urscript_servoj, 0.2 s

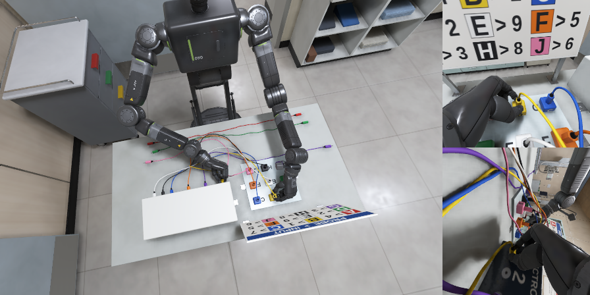R joints 56 33 -85 87 14 -17 -16, 575 -46 48, 84 0 -55, 0 100 0, 0, tips 17 36 125, 16 57 127, 7 45 63, -10 43 56, -22 42 51. L joints 48 10 -11 46 40 -49 13, 688 179 49, 11 -54 -83, -98 -17 -2, 0, tips 16 -38 124, 16 -59 125, 6 -45 63, -11 -43 56, -22 -42 51. Torso joints 351. Base. Camera 771 -48 1003, -36 3 -93, 19 98 -5
servoj([0.9825, 0.5699, -1.4826, 1.5134, 0.2495, -0.3031, -0.2735]) # right
rq_move(254) # right
set_thumb([0.017, 0.036, 0.125]) # right
set_index([0.016, 0.057, 0.127]) # right
set_middle([0.007, 0.045, 0.063]) # right
set_ring([-0.010, 0.043, 0.056]) # right
set_little([-0.022, 0.042, 0.051]) # right
servoj([0.8333, 0.1796, -0.1926, 0.7986, 0.7068, -0.8479, 0.2199]) # left
rq_move(255) # left
set_thumb([0.016, -0.038, 0.124]) # left
set_index([0.016, -0.059, 0.125]) # left
set_middle([0.006, -0.045, 0.063]) # left
set_ring([-0.011, -0.043, 0.056]) # left
set_little([-0.022, -0.042, 0.051]) # left
set_torso([0.351])
set_base([0.000, 0.000, 0.0000])

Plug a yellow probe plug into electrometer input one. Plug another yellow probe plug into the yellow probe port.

servoj([1.0112, 0.5509, -1.4964, 1.4568, 0.2696, -0.2747, -0.2804]) # right
rq_move(255) # right
set_thumb([0.021, 0.078, 0.101]) # right
set_index([0.026, 0.012, 0.098]) # right
set_middle([0.007, 0.045, 0.062]) # right
set_ring([-0.011, 0.042, 0.057]) # right
set_little([-0.022, 0.042, 0.052]) # right
servoj([0.8434, 0.1685, -0.1941, 0.7245, 0.7151, -0.8177, 0.1827]) # left
rq_move(254) # left
set_thumb([0.021, -0.076, 0.103]) # left
set_index([0.024, -0.022, 0.103]) # left
set_middle([0.006, -0.045, 0.062]) # left
set_little([-0.021, -0.042, 0.052]) # left
